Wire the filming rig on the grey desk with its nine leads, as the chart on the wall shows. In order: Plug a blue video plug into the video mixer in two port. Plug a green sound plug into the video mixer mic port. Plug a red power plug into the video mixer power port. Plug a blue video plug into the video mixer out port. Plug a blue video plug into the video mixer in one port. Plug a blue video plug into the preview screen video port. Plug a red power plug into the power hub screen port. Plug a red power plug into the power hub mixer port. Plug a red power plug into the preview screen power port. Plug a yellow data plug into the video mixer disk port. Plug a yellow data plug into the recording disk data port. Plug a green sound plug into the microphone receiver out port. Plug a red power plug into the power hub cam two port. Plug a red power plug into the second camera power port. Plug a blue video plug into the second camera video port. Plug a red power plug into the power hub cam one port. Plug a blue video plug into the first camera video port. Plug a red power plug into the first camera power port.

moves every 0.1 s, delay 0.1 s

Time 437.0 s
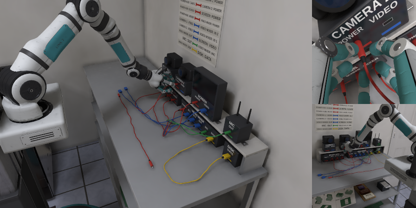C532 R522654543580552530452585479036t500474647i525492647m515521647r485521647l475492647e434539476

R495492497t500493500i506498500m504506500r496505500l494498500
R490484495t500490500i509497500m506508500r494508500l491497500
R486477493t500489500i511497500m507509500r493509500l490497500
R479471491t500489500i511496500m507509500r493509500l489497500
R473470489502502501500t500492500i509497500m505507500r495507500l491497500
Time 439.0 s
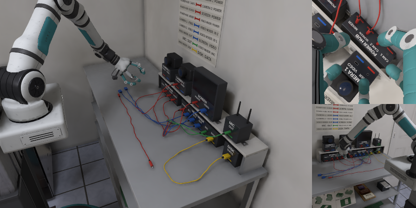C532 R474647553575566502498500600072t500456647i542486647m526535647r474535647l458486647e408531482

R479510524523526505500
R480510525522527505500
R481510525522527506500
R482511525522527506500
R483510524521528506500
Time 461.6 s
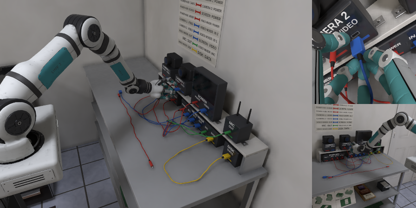C532 R523656526583537541465593486029t500456647i512497648m506509648r493509648l488497648e440553444

R501499500499500502500
R503498501498501504500
R503498501
R503498500499500501500
R503499500
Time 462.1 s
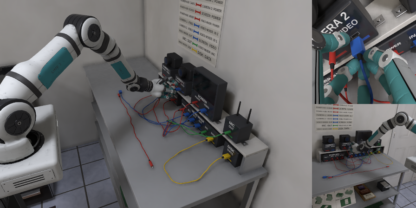C532 R524656527582541540462591484029t500456647i512497648m506509648r493509648l488497648e440553444

R504498500
R505498500
R505498500
R505497501
R506497501
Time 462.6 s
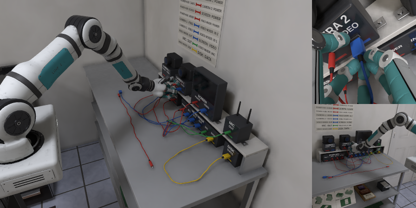C532 R526656528582542540462591484029t500456647i512498648m506509648r493509648l488497648e441554444

R508496501501500500500
R509496502
R509496502i488499494l513500493
R509495502
R506495501i489499495l514499493
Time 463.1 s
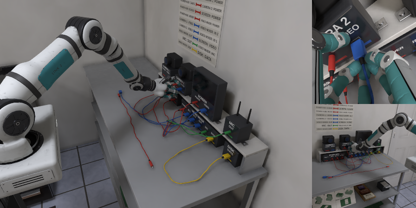C532 R527656529581542540461591483031t500456647i511501647m506511649r493511648l487500648e442555444

R501497499
R498498498r502495498
R497498498
R497498498
hold
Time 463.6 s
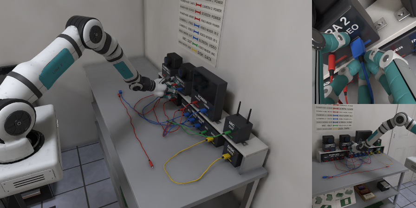C532 R527656528582542540461591484030t500456647i512498648m507510649r493510648l488498648e441554444

Rl513502493
Ri489501494l513503493
hold
hold
hold
R498498498
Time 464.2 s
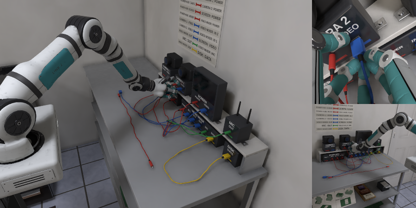C532 R527656528582542540461591484029t500456647i512497648m507509649r493509648l488497648e441554444

hold
hold
hold
R501498500
R503498500
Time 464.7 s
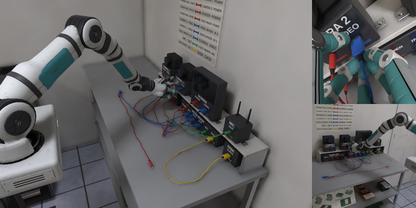C532 R526656528582542540461591484029t500456647i512497648m507509649r493509648l488497648e441554444

R506497501
R508497502
hold
Ri490498495l513500493
hold
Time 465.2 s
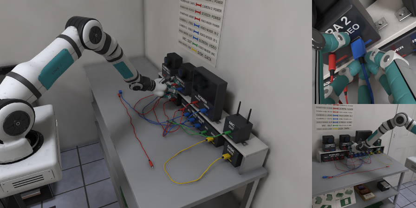C532 R527656529581542540461591484030t500456647i512500647m506511649r493510649l488499648e441555444

hold
R506494501
R507492501i490498496
R508492501
R510494502
R510496502
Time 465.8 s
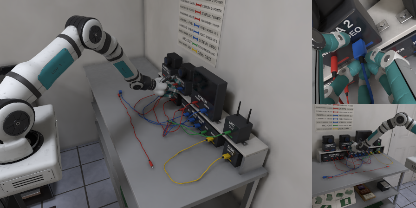C532 R528655529581542540461591484030t500456647i512500647m506511649r493511649l488500648e442554444

R508495502
R506496501
R503496500
R500497499
R497497498
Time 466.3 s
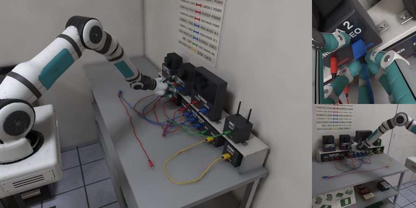C532 R528655529581542540461591484031t500456647i512500647m507511649r494511649l488500648e442554444

R495497497
R494497496
R495498496l512502493
Ri491500496
Ri493500497l510503494
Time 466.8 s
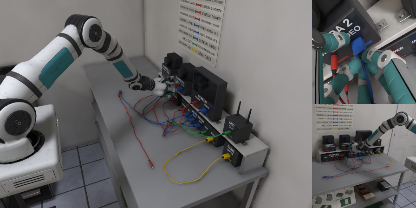C532 R527655528582542540461591484029t500456647i509496647m507509649r493509648l491496647e441553444

Rl510502494
Rt500514500i508497499m505507499r495507499l494498499
Rt500518500i520496498m509512498r491512499l479495499
Ri522496498l476495499
Ri512498501l486497501
Ri502500501l498500501
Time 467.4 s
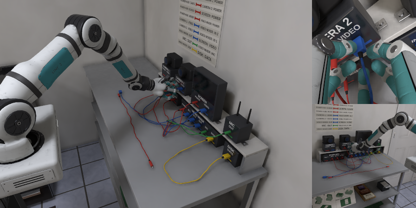C532 R526655528582542540461591484032t500472647i523492645m513517646r487517647l477492645e441553444

hold
Rm500501500
hold
Ri499500500
hold
R500499499
hold
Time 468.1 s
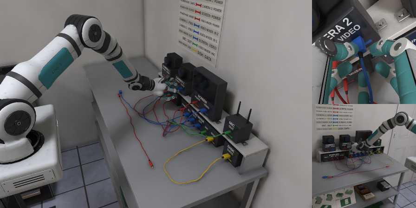C532 R526655528582542540461591484036t500474647i525492646m515521646r485521647l475492646e441553444

hold
hold
R497495497t500497499i503499500m502503500r498503499l497499500
R495491496t500493499i507498500m504506500r496506499l494498500
R491484495t500490500i509497500m506508500r494509500l491497500
R486476494t500489500i511496500m507509500r493510500l490496500
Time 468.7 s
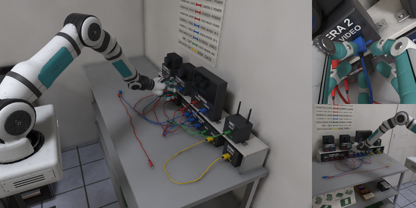C532 R526654527582542540461591484042t500470646i527491646m517524646r483523646l472491646e440551443

R479470491t500489500i511496500m507509500r493510500l489496500
R471470488m505507500
R462479485
R455490482
R452495480
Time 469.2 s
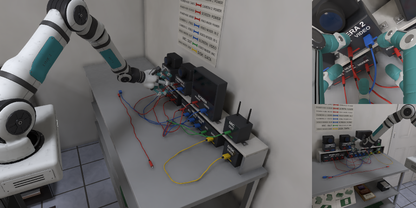C532 R512641522581542540461591484071t500456646i541487646m525535646r474535646l459487646e432537437

R451496480
R451496480
R455496481
R472497488
hold
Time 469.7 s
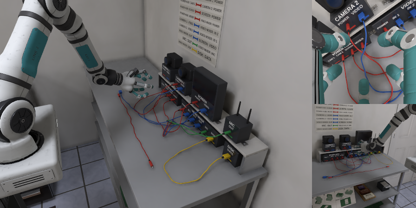C532 R487639511582541540462591484072t500456646i541486646m526536646r474536646l459486646e419527433

hold
R500500499
hold
hold
hold
R498499499
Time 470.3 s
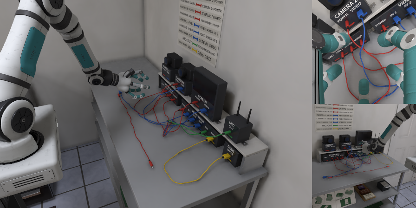C532 R484639510582542540461591484072t500456646i541486646m526536646r474536646l459486646e418526432

hold
hold
hold
B501503500
B503514500
B505528500
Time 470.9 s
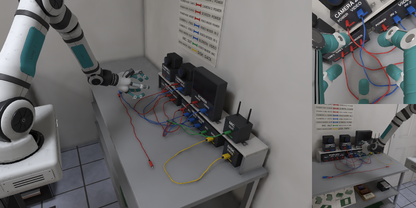C532 R484639510582542540461591484072t500456646i541486646m526536646r474536646l459486646e417526433

B508541500
B510550500
R500500501 B511554500
B510552500
B509546500
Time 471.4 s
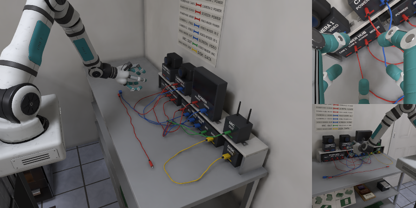C532 R479639533582542540461591484072t500456646i541486646m526536646r474536646l459486646e413526456

B507537500
B505524501
B502510501
hold
hold
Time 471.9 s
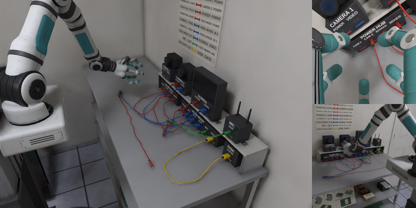C532 R475639551582542540461591484072t500456646i541486646m526536646r474536646l459486646e409526472

hold
hold
hold
hold
hold
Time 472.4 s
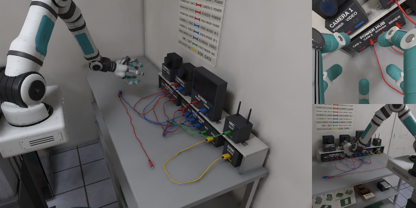C532 R475639550582542540461591484072t500456646i541486646m526536646r474536646l459486646e409526472

R498496500498494504500
R496494503496488508500
R494494504495486509500
R492496506495486508500
R490499507494486508500
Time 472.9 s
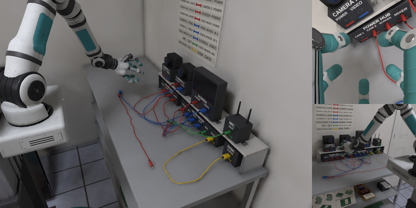C532 R474638552571551548457586473072t500456646i541486646m526536646r474536646l459486646e410522467

R489501508493485507500
R489502509494485507500
R488505509493486507500
R487506509493485506500
R486507510493485505500
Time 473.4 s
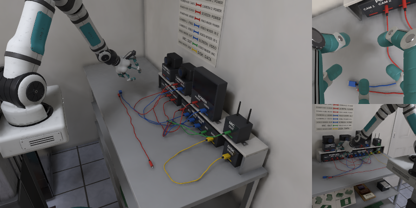C532 R467640557549566557456575451072t500456646i541486646m526536646r474536646l459486646e412519462

R486508510492486505500
R486509510491486505500
R486510510492485504500
R485510511492485504500
R485511510491486504500
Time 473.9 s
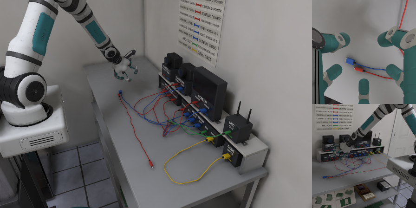C532 R459646563527578556468562429072t500456646i541486646m526536646r474536646l459486646e414521464

R486512509491486503500
R486513509490486502500
R487513509490486502500
R488514508490486502500
R488514506490486502500
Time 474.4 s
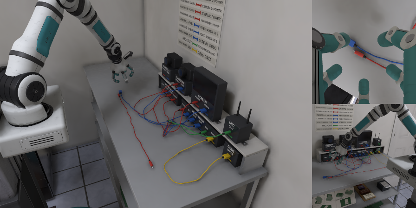C532 R450654568509589545487546412072t500456646i541486646m526536646r474536646l459486646e416528471

R488515506490486501500
R489515506490487500500
R490516504489487500500
R492516503489487500500
R493517502489488499500
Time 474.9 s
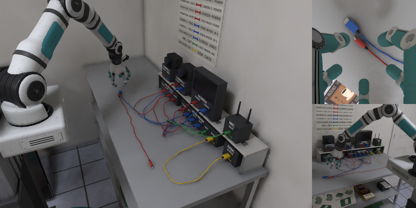C532 R444663571499596527511527404072t500456646i541486646m526536646r474536646l459486646e417537481

R494517501488488499500
R495517500488488498500
R497517498489489498500
R498515498493494499500
R499512498
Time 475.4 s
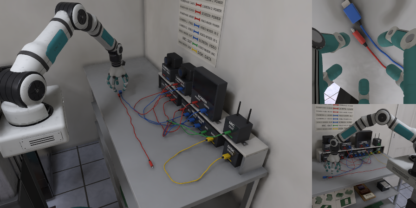C532 R441673572499600504534504406072t500456646i541486646m526536646r474536646l459486646e416551490

R499506499
hold
hold
hold
R500499498
Ri490504500m493491500r507491500l510503500
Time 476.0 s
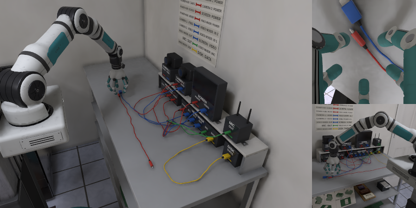C532 R441677572499600502535502406072t500456646i541486646m526536646r474536646l459486646e417554491

Ri492503502m494491501r506492501l508503502
Ri492503502m494491500r506492500l508503502
Ri492502502m495493500r505493500l508503502
Ri492502501l508503501
Ri491503501l509503501
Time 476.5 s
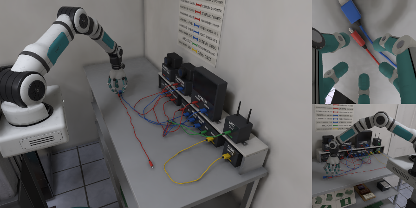C532 R441677571499600502535502406055t500456646i531490649m518525647r482525647l469490649e417554491

Ri489504499l511503499
Ri488504498l512504498
hold
Ri495501498
Rl502500499
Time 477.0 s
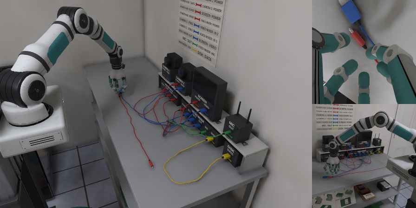C532 R441677571499600502535502406051t500456646i516495648m517523647r483523647l484495648e417554491

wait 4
R500498499
hold
hold
hold
R500507499499499499500
R500515498498499499500
R499518498497499499500
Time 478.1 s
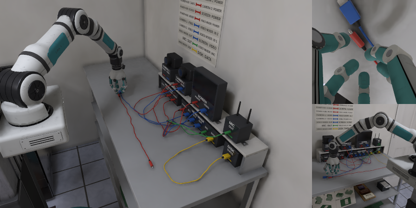C532 R442679571500600501536501407051t500456646i515495646m517523647r483523647l485495647e417555492

R500516498498499499500
R500512498499500499500
R500508499
R499506499
R499504500
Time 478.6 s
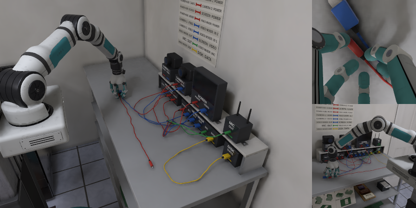C532 R442687571501600498536498407051t500456646i515495646m517523647r483523647l485495647e417562494

R499502500
hold
hold
hold
hold
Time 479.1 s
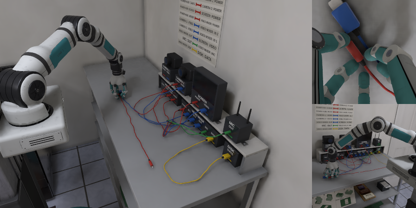C532 R442688572501600498536498407052t500456646i515495646m517523647r483523647l485495647e417563495

hold
R499501498
R499502498
hold
R500501498
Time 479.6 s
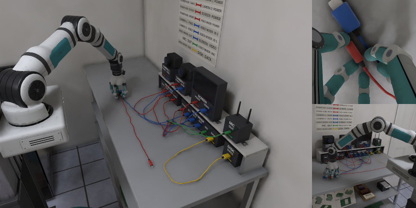C532 R441688572501600499536498407052t500455646i515495646m517523647r483523647l485495647e417563495

hold
hold
hold
hold
R499501498498500499500
R499501499497500499500
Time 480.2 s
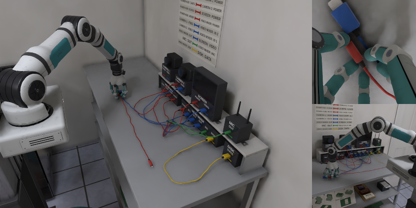C532 R442688572501600498536498407052t500455646i515495646m516523647r483523647l485495647e417563495

hold
hold
R499500498499500500500
hold
hold
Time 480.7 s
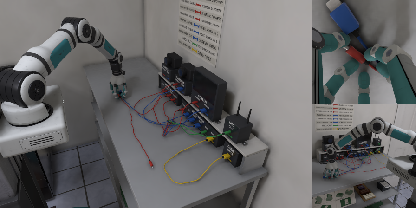C532 R442688572502600496536495407051t500456646i514494646m516523647r483523647l485495647e417565495

R499491498t500509501i516496501m505506500r496505500l486496501
R499483498500499500500t500505501i529492500m507509500r494508500l478493500
R500480498502496501500t500499500m508510500r493510500l477493500
R501481496504493501500t500494500m506509500r494509500l483495500
R502482495504491502500i506498500l491497500
